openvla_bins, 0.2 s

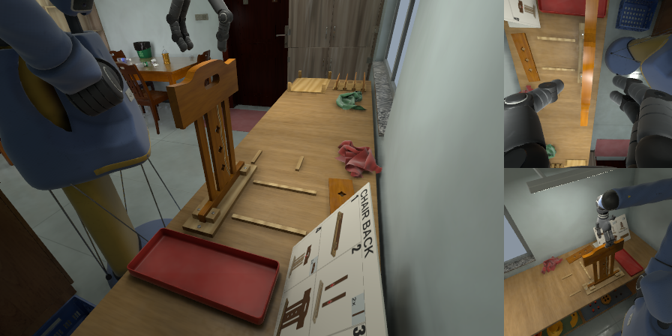R -128 -328 636, 3 83 56, -93 -18 31, 84, tips 0 -54 177, 15 52 178, -15 52 178. Base. Camera 587, -6 -83 -55

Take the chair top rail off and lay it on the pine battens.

128 134 132 128 128 128 124 128 135 128 128 121 128 128 121 128 128 128 128
